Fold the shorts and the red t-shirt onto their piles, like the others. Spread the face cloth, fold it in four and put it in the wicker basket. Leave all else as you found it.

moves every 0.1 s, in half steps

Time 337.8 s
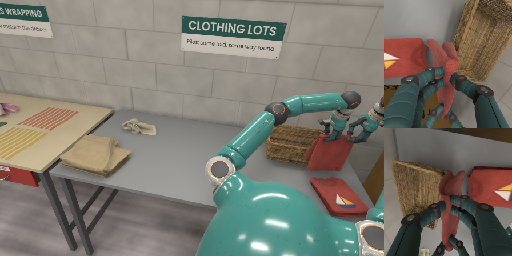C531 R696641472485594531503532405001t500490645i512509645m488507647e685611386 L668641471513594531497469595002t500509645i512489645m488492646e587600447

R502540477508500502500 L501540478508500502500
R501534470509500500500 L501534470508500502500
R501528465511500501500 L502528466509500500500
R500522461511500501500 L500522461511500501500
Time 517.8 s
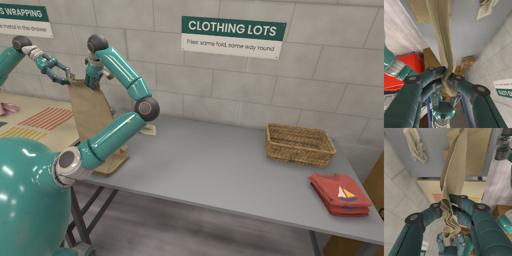C531 R393594490463583541465529411000t500492647i512508647m488507648e463594436 L358594503577562486535476591000t500504645i512489647m488489646e260609506

R481532454492498503500e514518493 L481532456494500508500
R482534457491500505500 L484536458494500508500
R484534458491500505500 L485536456492500507500
R484536458492500503500 L484538458492500507500
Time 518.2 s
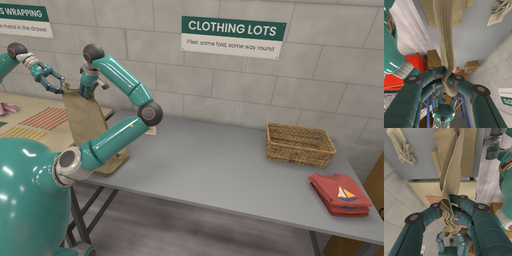C531 R390602480460584536464522409000t500492647i512508647m488508648e466598434 L355602493574565483536483592000t500504645i512489647m488489646e254611504

R485538460492500503500 L483538459494500508500
R486542463490500502500 L486540463494500508500e475504488
R488542464489500504500 L487542466492500507500
R487544466491498505500 L486544467493500506500
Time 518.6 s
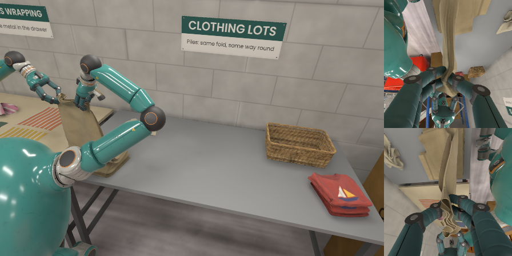C531 R386611472458586531464515408000t500492647i512508647m488508648e469600430 L352612485570568480536490593000t500504645i512489647m488489646e249612502

R488546468492498503500 L486546467493500506500
R489548471492500503500 L487548470492500507500
R488548473491500505500 L488548473493500506500
R491544476492500503500 L491546476493500506500
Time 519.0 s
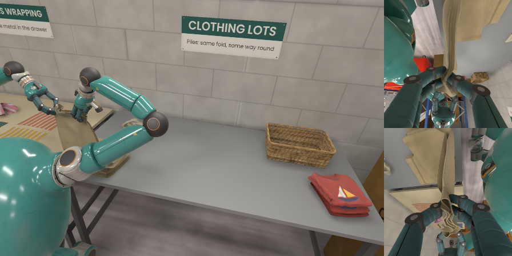C531 R384622465456586525464509407000t500492647i512508647m488508648e472604426 L349622479568570477536496593000t500504644i512489647m488489646e244616500

R494536480493500501500 L493538481494500504500
R496528485495500502500 L494528489497500503500
R498520490 L495520491497500503500
R500512496 L498512495
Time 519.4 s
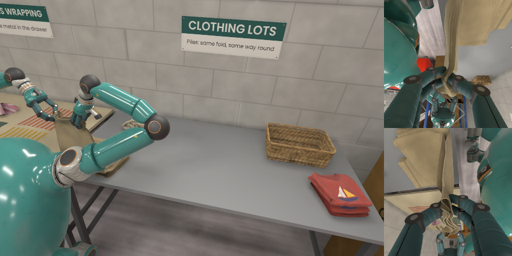C531 R383628462455587523464506407000t500492647i512508647m488508648e473606424 L348628476566571475536500593000t500504644i512489647m488489646e242618499

hold
hold
R500498500
hold
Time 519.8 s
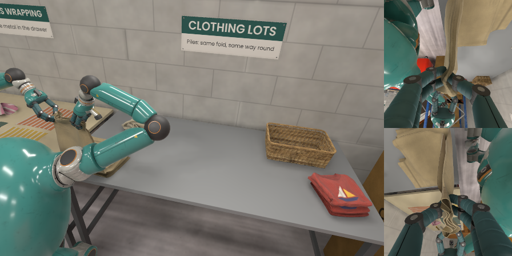C531 R383628462455587523464506407000t500492647i512508647m488508648e473606424 L348628476566571475536500593000t500504644i512489647m488489646e242618499

hold
hold
hold
hold
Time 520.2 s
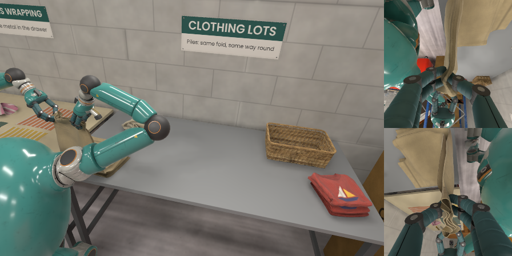C531 R383628462455587523464506407000t500492647i512508647m488508648e473606424 L348628476566571475536500593000t500504644i512489647m488489646e242618499

hold
hold
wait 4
R499504511495498502500 L498506508496500500500
R501510522489498504500 L496514518493498501500
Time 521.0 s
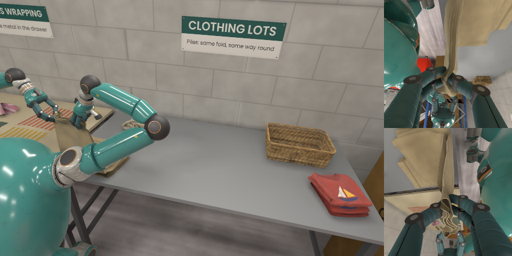C531 R383628463455587521464504407000t500492647i512508647m488508648e473606424 L348629476566570474536501593000t500504644i512489647m488489646e241618499

R501516536487498505500 L496524529488496501500
R500520544484496506500e495506531 L497530536486496502500
R500524548481496507500e494506532 L498532539484496501500
R503526547481496507500 L498532539484496501500
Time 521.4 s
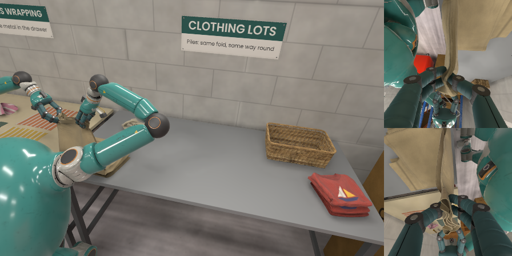C531 R383632471451587511466493406000t500492647i512508647m488508648e472608431 L347634483566569469534509594000t500504644i512490647m488489646e240623499

R503526546481498507500 L498532539484496501500
R502528545484498506500 L499532537486496502500
R502530545484498506500 L499532537484496501500
R504530544486498507500 L500532538484496501500
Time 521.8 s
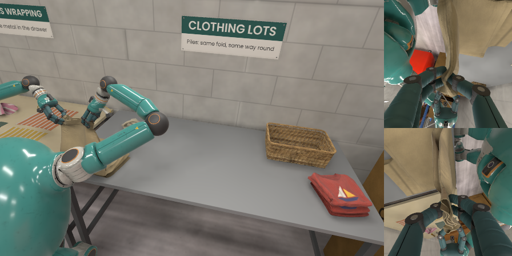C531 R383639482446584497470477408000t500492647i512508647m488508648e470611439 L347642492567564462531523592000t500504644i512490647m488489646e239629500

R505530542486498507500 L500532538484496501500
R505530542486500507500 L501532536483496503500
R503532541486500507500 L500532538484496501500
R503534541486498507500 L500534538484496501500
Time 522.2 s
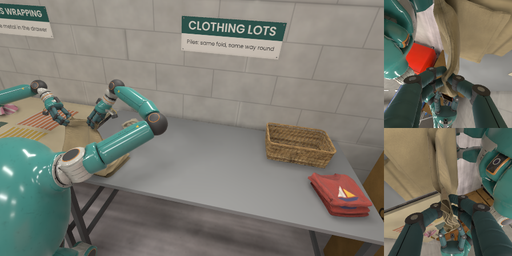C531 R384645491442580487472465411000t500492647i512508647m488508648e469616447 L348649500567560456528535590000t500504644i512490647m488489646e241635502

R503534541486498507500 L501534536484496501500
R504534539486500507500 L502534534484496501500
R505536537486500507500 L502534534484496501500
R505536537486500507500 L502534534484496501500
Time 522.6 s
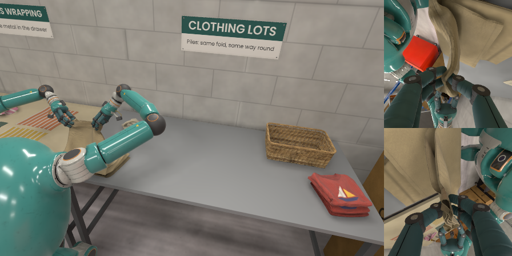C531 R385653499438575477475454415000t500492646i512508647m488508648e466622455 L348656508568554451525546585000t500504644i512490647m488489646e243641504

R505538537488502508500e485518528 L502536534486496502500
R506538536489502506500e487520525 L505536533486496502500
R507538534489502506500e486526526 L506536531487496500500
R507540534489500506500 L503538532487498500500
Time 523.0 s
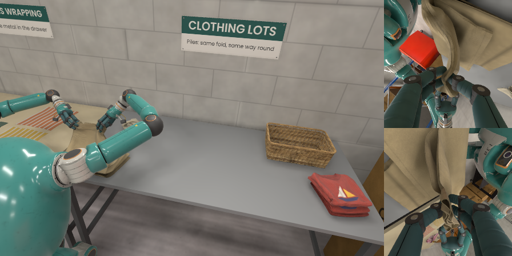C531 R386661507434569471477445420000t500492646i512508647m488508648e462627461 L349664515569549447523555580000t500504644i512490647m488489646e246646506

R505540533489500506500 L503538532486498502500
R505540533486502507500 L504538530486496502500
R506542531486502507500 L504538530488496503500
R506542529489502506500 L504538530488498503500
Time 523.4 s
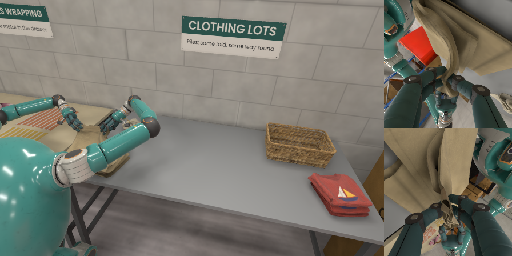C531 R387670515431563464480436426000t500492646i512508647m488508648e458634467 L350672522569544443520564574000t500504644i512490647m488489646e251652508

R506542531489502506500 L506538529486500502500
R506542531486502507500 L505538528485500504500
R506542529486502507500 L505538528487498505500
R506544529487502505500 L505536528487498505500
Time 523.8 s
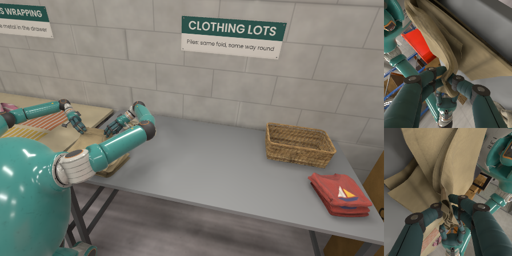C531 R388679521427555459482428433000t500492646i512508647m488508648e451642474 L351680528568540439518572567000t500504644i512490647m488489646e258657511

R506538525489502506500 L504534524488500503500
R504532520489502504500 L503528521490500502500
R504524515492502503500 L504522515492498503500
R502518510495502502500 L502514510495500502500
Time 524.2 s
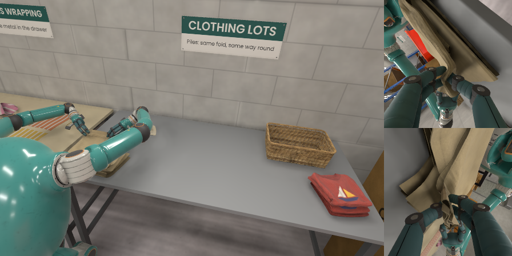C531 R389686526425549456484422440000t500492646i512508647m488508648e444648478 L352687533568536436516578561000t500504644i512489647m488489646e265661512

R502510505 L499508506497500501500
hold
hold
hold
hold
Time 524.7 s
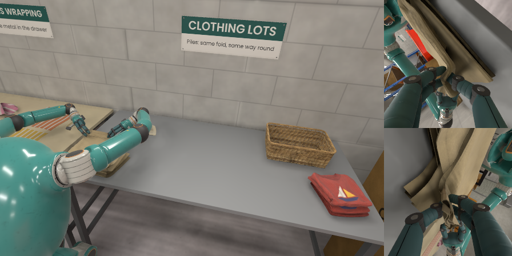C531 R389688527425549456484421440000t500492646i512508647m488508648e443649479 L352688533568535436516579560000t500504644i512489647m488489646e266661512

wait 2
R502500505499502502500 L501500503
R503502508 L501500507497500501500
R503504508498504504500 L503502508
R503502508498504504500 L503502508497500501500
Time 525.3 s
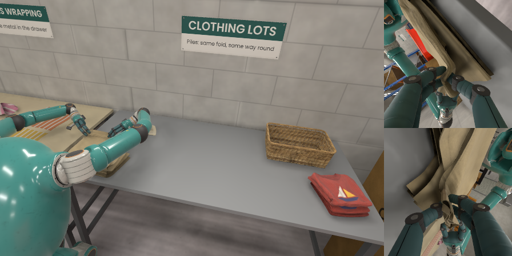C531 R390688528424548456484421441000t500492646i512508647m488508648e442650479 L352688534568535435516579559000t500504644i512489647m488489646e268661513

R502502505
hold
hold
hold
Rt500525485i500481490m500480489 L500502500t500480488i500519490m500517492
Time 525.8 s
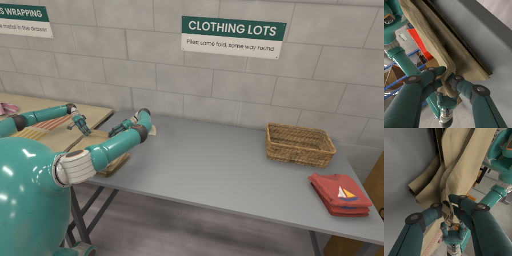C531 R390688528422546457485420442000t500492646i512508647m488508648e441651480 L353688535568534435515580558000t500504644i512489647m488489646e269661513

Rt500510493i500493495m500493494 Lt500495495i500508495m500506496
Rt500492498i500508499m500507498 Lt500512501i500494499m500494500
Rt500485500i500513500m500512499 Lt500518501i500490499m500490500
Rt500484500i500514500m500514500 Lt500519502i500488500m500489502
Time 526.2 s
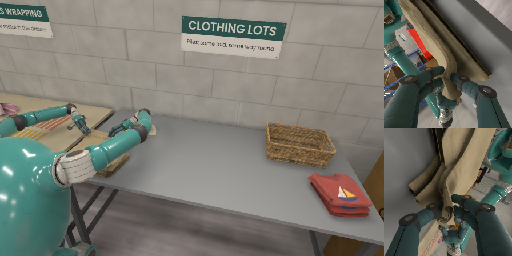C531 R390688529422546457484420442015t500483645i512516647m488515646e441651480 L353688535568534435515580558015t500516645i512484646m488483646e269661513

Rt500488500m500510500 Lm500492501
Rt500496500i500504500m500504500 Lt500504500i500497500m500497500
Rt500501500
Ri500499500 Lt500498500i500501500
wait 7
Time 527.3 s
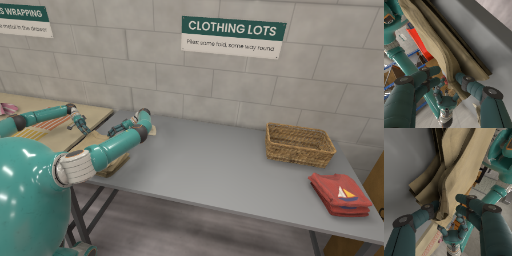C531 R390688529422546457484420442027t500478645i512521646m488522646e441651480 L353688535568534435515580558027t500522645i512479646m488479646e269661513

R510500502501502503500 L494500508
R522498506505504504500 L488500517
R534498507506506505500 L483498523
R538498509508508506500 L477496527
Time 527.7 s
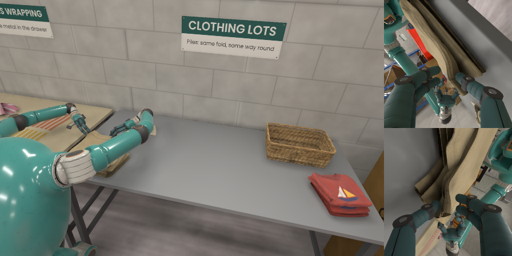C531 R394688530420546461485422440027t500478645i512521646m488522646e443651479 L350688538568534435515580558027t500522645i512479646m488479646e270661513

R538498509508510506500 L477496527
R536496508508508506500 L478496523
R533494504511506505500 L480496515504502502500
R527494504513502501500 L482492510508504502500
